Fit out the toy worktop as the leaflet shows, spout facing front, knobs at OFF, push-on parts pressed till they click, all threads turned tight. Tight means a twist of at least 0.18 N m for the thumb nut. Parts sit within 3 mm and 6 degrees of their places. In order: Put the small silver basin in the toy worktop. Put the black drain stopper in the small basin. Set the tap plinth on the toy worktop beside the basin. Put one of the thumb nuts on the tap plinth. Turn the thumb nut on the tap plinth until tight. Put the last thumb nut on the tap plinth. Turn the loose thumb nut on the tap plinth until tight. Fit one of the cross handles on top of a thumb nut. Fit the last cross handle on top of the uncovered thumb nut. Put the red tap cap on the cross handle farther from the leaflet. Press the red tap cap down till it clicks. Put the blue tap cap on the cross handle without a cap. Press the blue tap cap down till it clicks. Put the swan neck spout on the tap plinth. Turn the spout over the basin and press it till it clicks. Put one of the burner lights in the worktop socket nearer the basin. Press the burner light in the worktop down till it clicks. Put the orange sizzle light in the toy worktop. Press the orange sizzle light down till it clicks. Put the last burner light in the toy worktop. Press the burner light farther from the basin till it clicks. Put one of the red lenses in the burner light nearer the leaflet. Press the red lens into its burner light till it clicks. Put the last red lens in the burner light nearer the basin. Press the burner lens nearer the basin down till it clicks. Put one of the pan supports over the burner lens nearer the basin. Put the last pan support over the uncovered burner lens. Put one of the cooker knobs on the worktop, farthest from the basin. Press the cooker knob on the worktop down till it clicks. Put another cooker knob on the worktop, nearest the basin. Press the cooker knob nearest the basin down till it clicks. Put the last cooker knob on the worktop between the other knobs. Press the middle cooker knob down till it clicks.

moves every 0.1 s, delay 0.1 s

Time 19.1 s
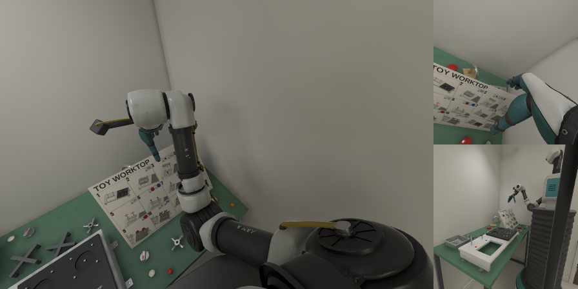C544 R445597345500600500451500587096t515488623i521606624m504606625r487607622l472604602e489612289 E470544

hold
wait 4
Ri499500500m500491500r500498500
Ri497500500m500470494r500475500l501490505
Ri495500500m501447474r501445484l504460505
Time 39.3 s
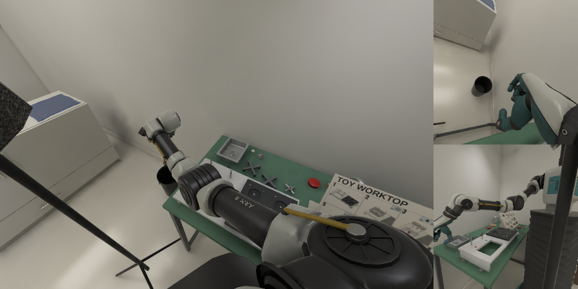C544 R438644398500600500450500587028t516518607i516576607m506544574r490540566l479539560e489596308 E470544

B510489574
B510489571
B509490565
B508492555
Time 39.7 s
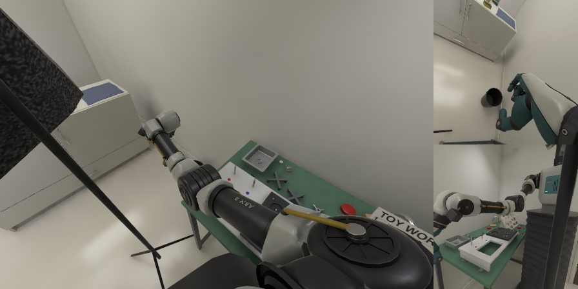C544 R438643398500600500450500587028t516518607i516576607m506544574r490540566l479539560e489596307 E470544

B506494542
B504496527
hold
hold
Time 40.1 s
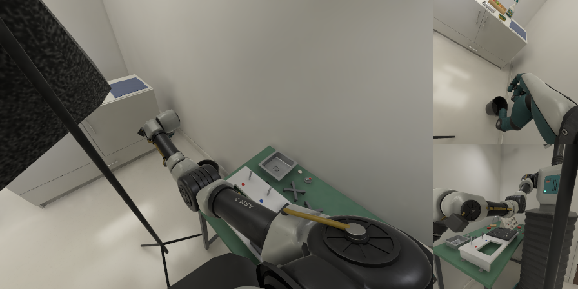C544 R438644398500600500450500587028t516518607i516576607m506544574r490540566l479539560e489596306 E470544

hold
R513501498500504500500 B500500501
R528505498500508500500
R545509498500512500500
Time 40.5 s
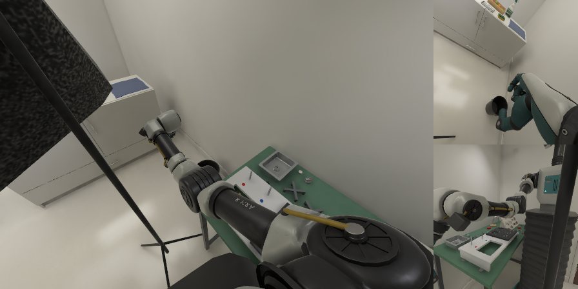C544 R443644398500600500454500589028t516518607i516576607m506544574r490540566l479539560e491600306 E470544

R554510497500514500500
R559511497500516500500
R558511496500516500500
R559511497500516499500
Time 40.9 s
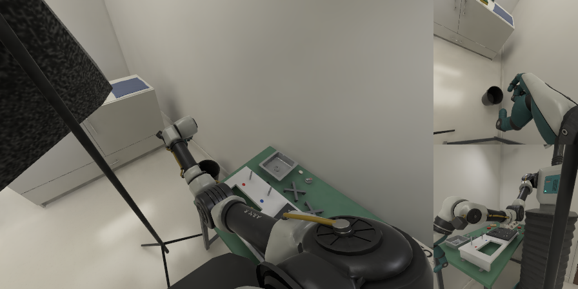C544 R464649397499600500473500596028t516518607i516576607m506544574r490540566l479539560e502613301 E470544

R559511497500516499500
R559512497500516499500
R558512497500516500500
R558511497500516500500
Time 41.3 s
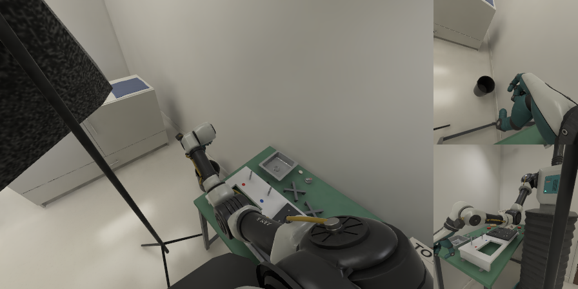C544 R487654396500600500494500600028t516518607i516576607m506544574r490540566l479539560e515621298 E470544

R559511497500516500500
R559511497500516500500
R559512497500516500500
R558511497500516499500
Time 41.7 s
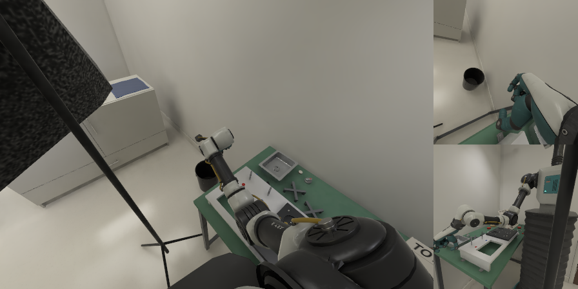C544 R510659396499600500516500599028t516518607i516576607m506544574r490540566l479539560e530625296 E470544

R559511497500516499500
R559510497500516500500
R559511497500516500500
R558511497500516500500
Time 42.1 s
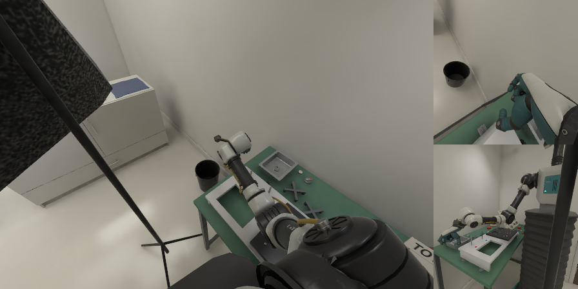C544 R533664395499600500537500593028t516518607i516576607m506544574r490540566l479539560e545625294 E470544

R558511497500516499500
R559511497500516500500
R558511498500516500500
R558511498500516500500
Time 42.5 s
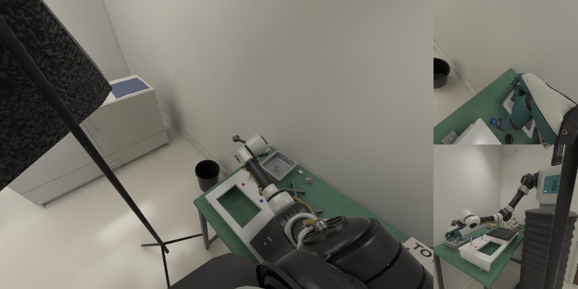C544 R556669394499600500556500583028t516518607i516576607m506544574r490540566l479539560e559622294 E470544

R558512497500517499500
R557513497500516499500
R554516497500515500500
R540517498500511500500
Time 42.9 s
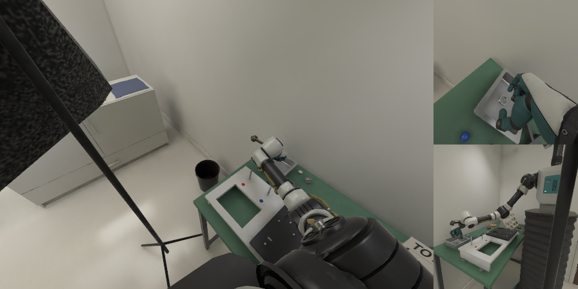C544 R578675394500600500572500569028t516518607i516576607m506544574r490540566l479539560e566618295 E470544

R523517498500507499500
R508512499500503499500
R501504499
hold
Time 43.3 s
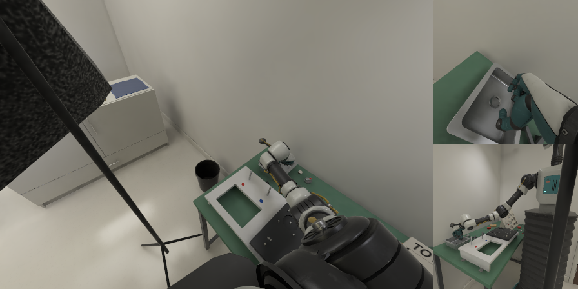C544 R584681393500600500577500564028t516518607i516576607m506544574r490540566l479539560e565618297 E470544

hold
hold
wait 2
R499498500
hold
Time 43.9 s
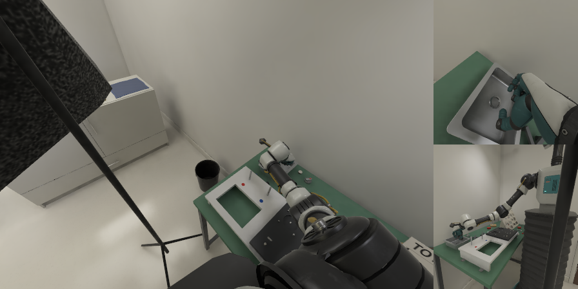C544 R584681393500600500577500564028t516518607i516576607m506544574r490540566l479539560e565618297 E470544

hold
hold
R499506500
R499513500500501500500
R499519500
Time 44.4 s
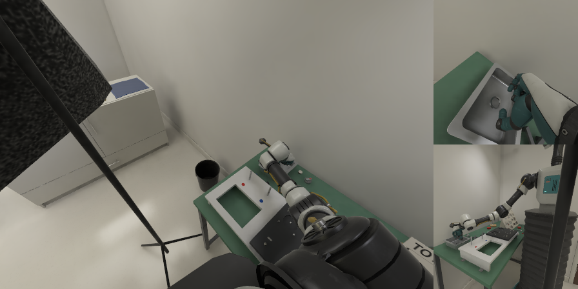C544 R584682394500600500577500564028t516518607i516576607m506544574r490540566l479539560e563618298 E470544

R499519500
R499517499
R500512499
R500507499
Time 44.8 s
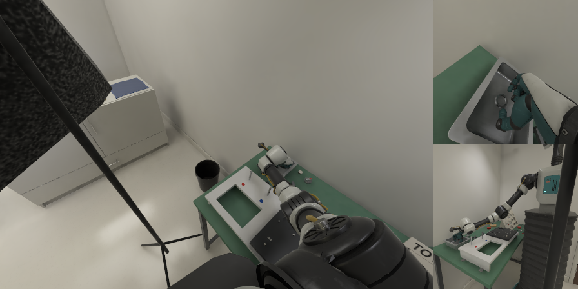C544 R584690394500600500577500564028t516518607i516576607m506544574r490540566l479539560e558618300 E470544

R500503499
hold
R499498499
hold
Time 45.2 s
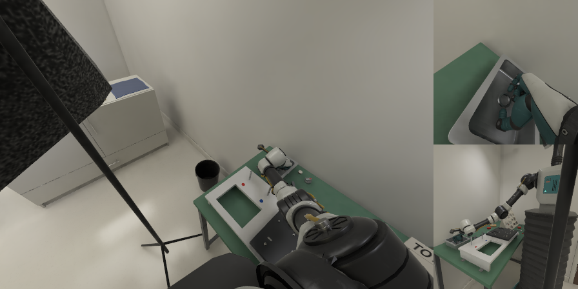C544 R584692394500600500577500564028t516518607i516576607m506544574r490540566l479539560e557618301 E470544

hold
R499499498
hold
R500499499
R500499499
hold
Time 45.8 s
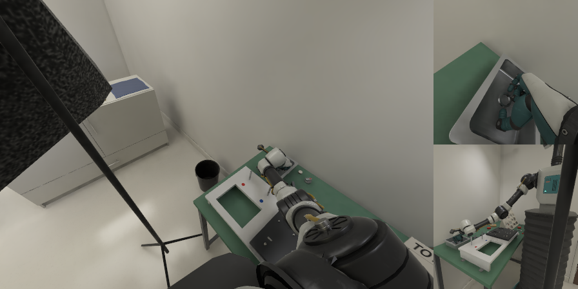C544 R585692394500600500577500564028t516517607i516576607m506544574r490540566l479539560e557618301 E470544

hold
Rt501505500i500495501
hold
hold
Rt500502500i500495500
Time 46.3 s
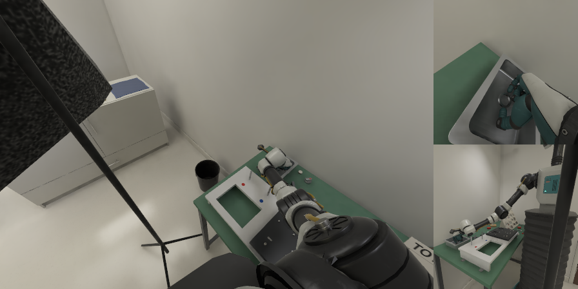C544 R585692394500600500577500564022t517521607i517572608m506544574r490540566l479539560e557618301 E470544

Ri501495500
Ri501495500
Rt499496500i500498500
Rt500502499l500500499
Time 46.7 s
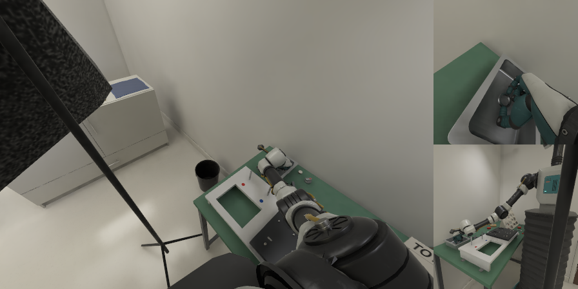C544 R585692394500600500577500564019t516522607i517568608m506544574r490540566l479539560e557618301 E470544

Rt500504499i500498499m500500497r500500498l500500498
R499499499r500500497l500500497
Rt501504499i501496499m500500497
Rm500500497r500500497l501500498
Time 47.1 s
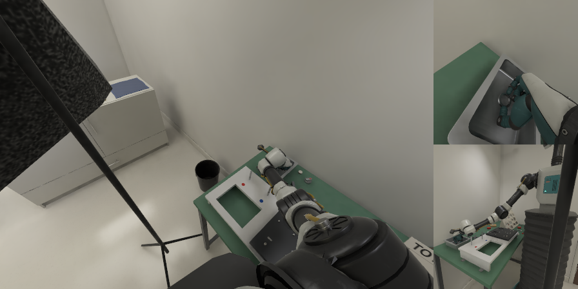C544 R585692394500600500577500564017t516524606i517568607m506544571r490540564l478539557e557618302 E470544

Rm500500497l501501498
Rr500501498
hold
Rt500502499m500500499l500500499
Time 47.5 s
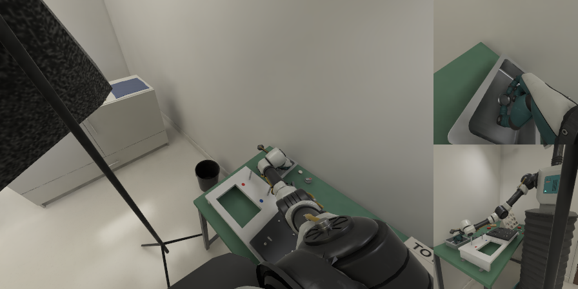C544 R585692394500600500577500564017t517524606i518568607m506544568r490541561l479540555e557618302 E470544

hold
R499498499
R499496499
R500493499
R500488499i501494498r499501499
R500482499t500504499i501493498m500501498r499501498l500501498
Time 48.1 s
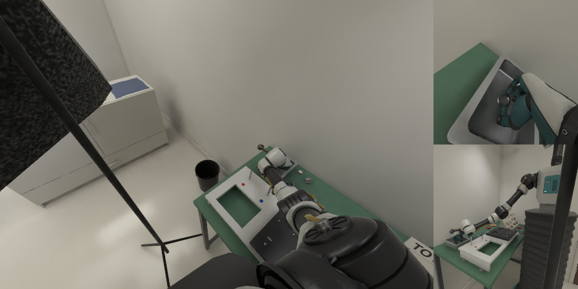C544 R584691394500600500577500564017t517524607i518568608m506544568r490541560l479540555e558618300 E470544

R500468499t500502499i501495499
R499453499500499500500
R499441502500496500500t500503498i501495498
R496437505500491500500t500504498i501494497m500500499r500501499
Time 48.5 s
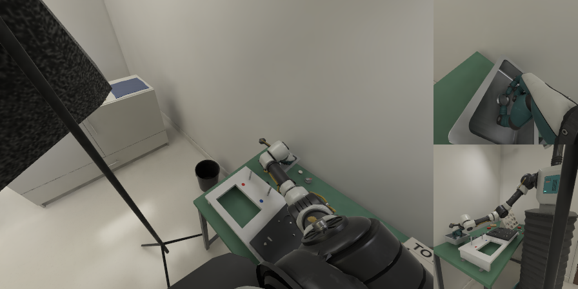C544 R584676394500600500576500565017t517524607i518567608m506545566r490542559l478541553e567616297 E470544

R487445510500481500500t500505498i501493497m500500498r500501498l500500499
R475456512500471500500i501492496
R462470506500465500500t500506497m500500498r500501498l500501499
R453478495500463500500t500507497i501491496
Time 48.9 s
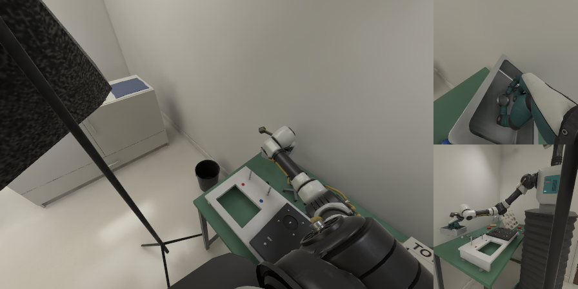C544 R576659398500600500551499586017t517524607i518567608m506545564r490543557l478541552e576611296 E470544

R446483482500463500500l500500499
R445484472500464500500
R446486463500467501500
R449488458499470501500
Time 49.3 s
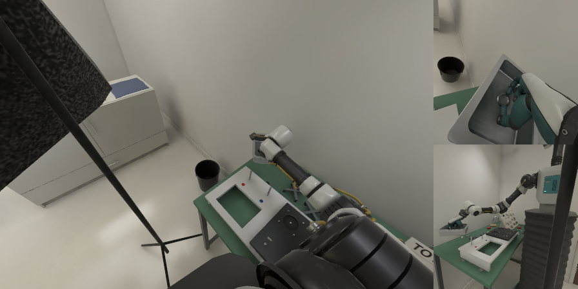C544 R556653389501600501506499600017t517524607i517567608m506545563r490543556l478542551e585610289 E470544

R453490453499472501500
R456490449500474500500
R460491445500476501500
R463492443499478501500
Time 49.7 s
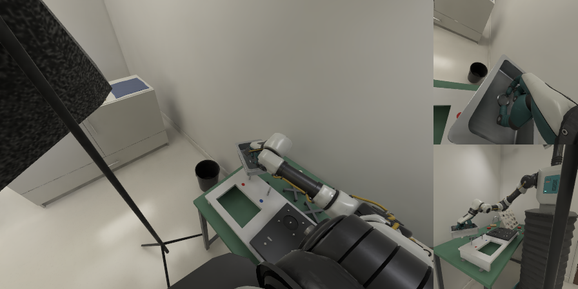C544 R539650371501600501471499596017t517524607i517567608m506545563r490543556l478541551e594604282 E470544

R468495441499479501500
R470498440499480500500
R474507440499481500500
R477516443499484501500
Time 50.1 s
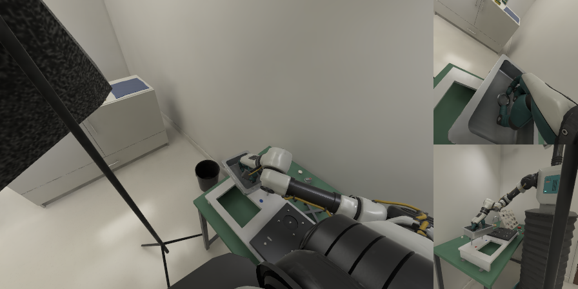C544 R528649348501600501446500584017t517524607i517567608m506545563r490543556l478541551e602597275 E470544

R485528458499489501500
R490537474500493500500
R494541486500496500500
R496537494
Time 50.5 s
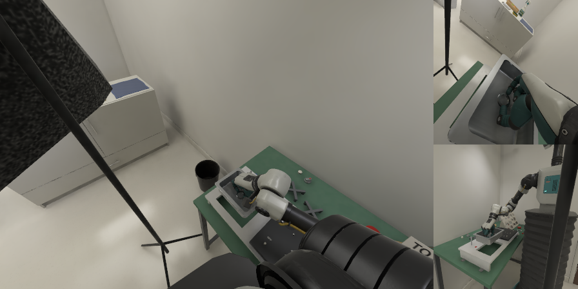C544 R524662336500600501436499577017t517524607i517567608m506545563r490543556l478541551e591614257 E470544

R498527498
R498514501
hold
hold
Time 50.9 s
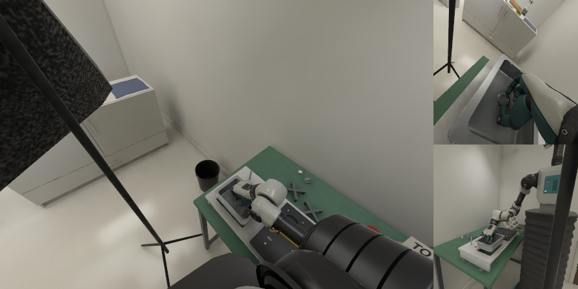C544 R524670335500600501436499577017t517524607i517567608m506545563r490543556l478541551e586619252 E470544

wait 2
R499499500
R498500500
Rt499507497
hold
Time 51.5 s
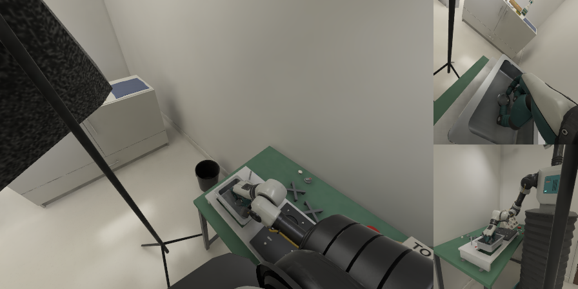C544 R523670335500600500436500577017t517524607i517567608m506545563r490543556l478541551e585619252 E470544

hold
R499499502494500500500
R499500503489500500500
R499502503490500500500
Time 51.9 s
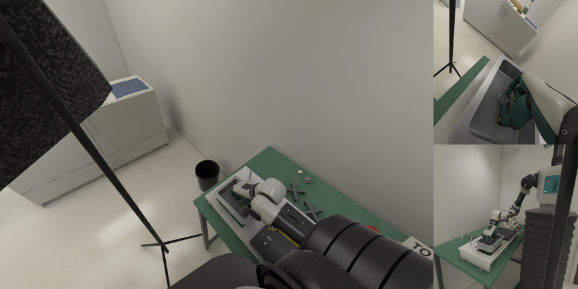C544 R524670336500600494436505577017t516524607i517567608m506545563r490543556l478541551e586619256 E470544

R499505502
R499505502
R499504502
R499505502
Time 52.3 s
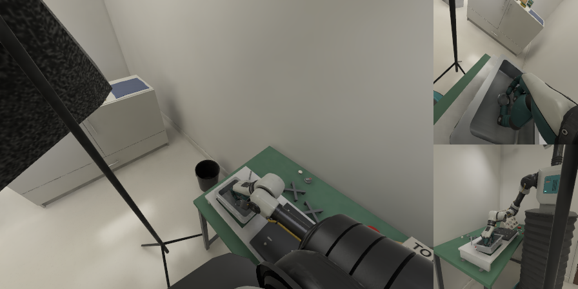C544 R524673336500599489436508577017t516524607i517567608m506545563r490543556l478541551e585620257 E470544

R499507501
R499509500503500499500
R498510499506500499500
R499512498508500499500
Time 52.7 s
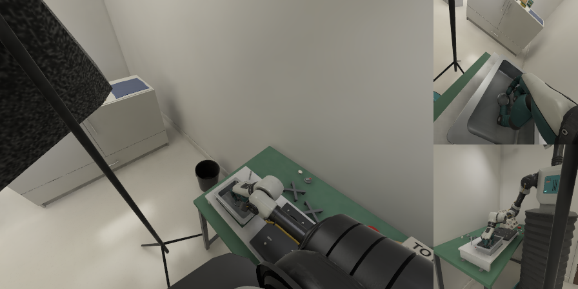C544 R524676336500600493436506577017t516524607i517567608m506545563r490543556l478541551e582622254 E470544

R499513497508500499500
R499514498506500499500
R498514499504500499500
R499513500
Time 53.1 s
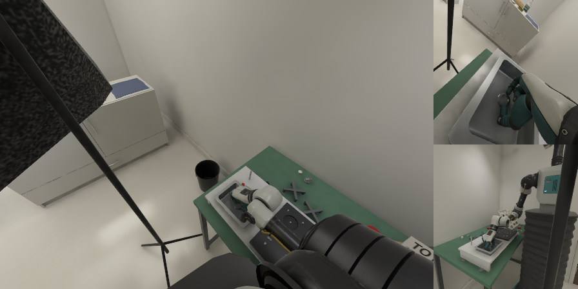C544 R524682336501600501436500577017t516524607i517567608m506545563r490543556l478541551e577625248 E470544

R499511500
R499506500
hold
R499499500
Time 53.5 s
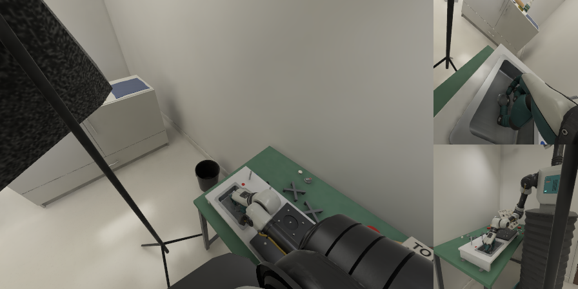C544 R524685336501600502436499577017t516524607i517567608m506545563r490543556l478541551e575626247 E470544

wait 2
Rt500503499i501496498
R499498500t500501500i500499500
Rt500498500i500502500
R499497500t499495500i499505500
R499494500t499492500i499510500m500499503r500499502l500500501
R499489500t500494499i499508499m500500506r500500504l501497503
R499479500m500500506r500499504l501498505
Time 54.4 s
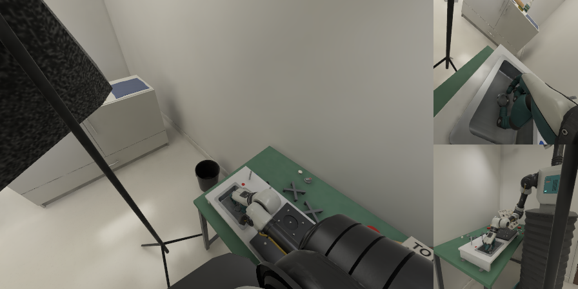C544 R524684336502600502436500577026t515518607i516574608m506544564r490543557l478541551e576625248 E470544

R498468500t501500499i500501499m500500506r500497504l501499503
R499462500m500499505r500497504l501500502
R499462500m500499504r500499504l500501503
R499475500m500500503r500501503
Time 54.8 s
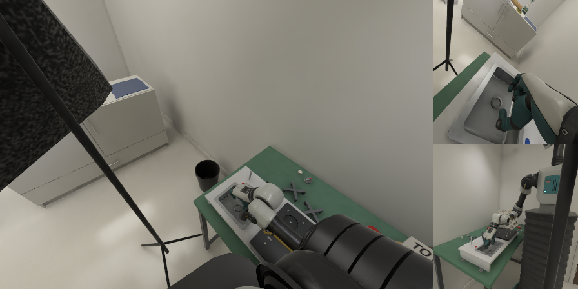C544 R524672336502600502436499577028t516517606i516577607m506544572r490540562l479539555e584620251 E470544

R498489500r500500502l500500503
Rr500500502
hold
hold
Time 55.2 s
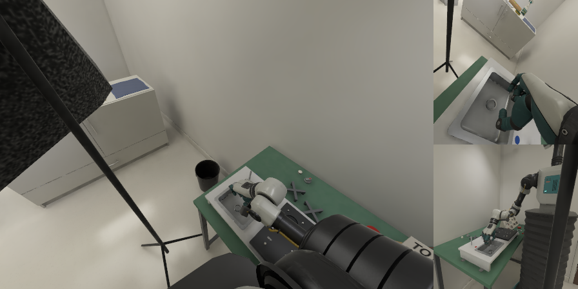C544 R524668336501600502436500577028t516518606i516577607m506544574r490540566l478539559e586619252 E470544

Rt500499501i500501502
Rt501495508i500507510m499501511
Rt502486515i502518516m499512533
Rt500477516i504524514m499541548l501500501
Rt500476509i507520507m501555538
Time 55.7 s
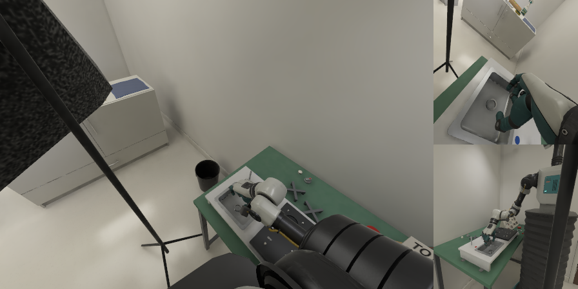C544 R524668336501600502436500577056t518504621i518596624m505555608r490540566l478539559e586619252 E470544

Rt498485502i504507502
Rt498493499i504503500m501529503
hold
Rm500507499
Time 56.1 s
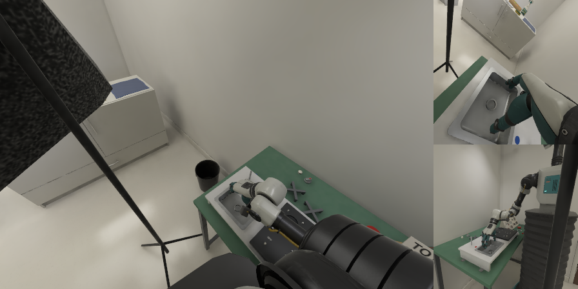C544 R524668336501600502436500577096t515488623i523604625m506605626r490540566l479539560e586619252 E470544

hold
R498492500t500511501i500489500m500488499
R498478500t500516501i500488500m500488500
R499467501i500489500m500487500
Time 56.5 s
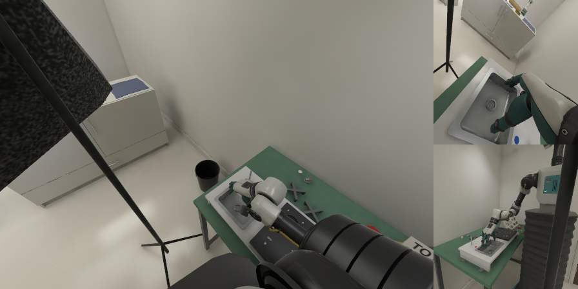C544 R524665336501600502436500577084t515497624i523594626m506597625r490540566l479539560e588617254 E470544

R499464502t500511500i500490500m500487501
R499465503t500513500i500488500m500488500
R498466505499500501500t500513500i500489500m500488500
R497467519t500505500i500495500m500495500
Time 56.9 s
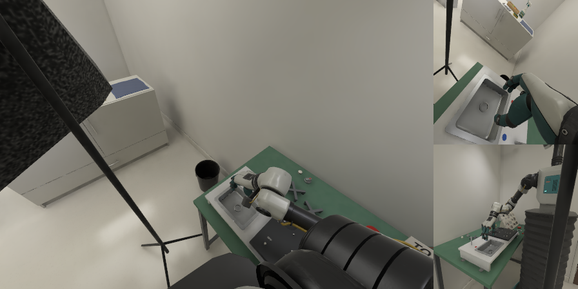C544 R524651337501600502436499577054t515513624i524581625m506583625r490540566l479539560e601602267 E470544

R497471536t500503500i500495500m500495500
R500481548t500499500i500499500m500499500
R501493549t500504500i500497500m500497500r500500499l500500499
R503503546500499500500t500501500i500499500m500499500r500499500l500499500
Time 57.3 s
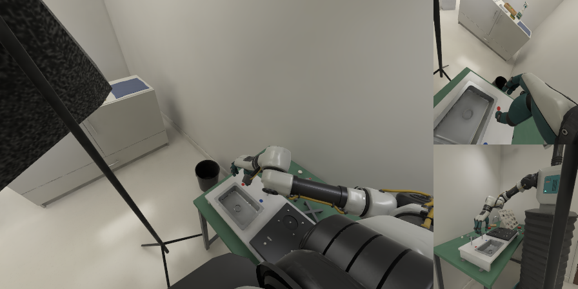C544 R525644352501600501436500577049t515515624i524578626m506579625r490540566l479539560e602593282 E470544

R506510548t500505499i500496499m500496499r500500499l500500499
R513517552500498500500t500501500i500499500m500499500r500500501l500500501
R520523550m500499500
R528526543500498500500
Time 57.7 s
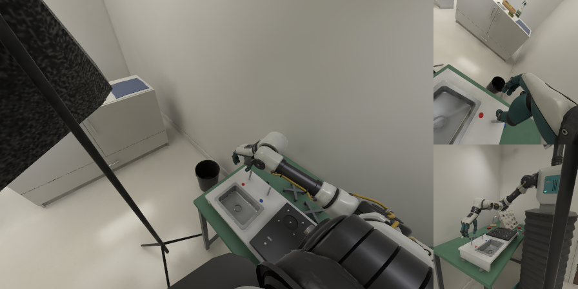C544 R530650372500600500435500576044t515518624i524576625m506577625r490540566l479539560e589607287 E470544

R538529530
R546530516501498500500r500500499
R551529500l500500499
R551526488
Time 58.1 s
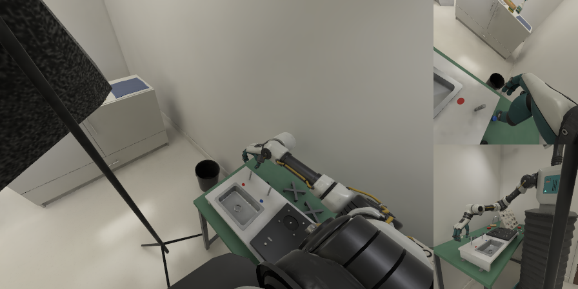C544 R546662379500600500433500574044t515518624i524576626m506577625r490540566l479539560e592603288 E470544

R549526478
R543525475500500500500
R529523480
R516519488
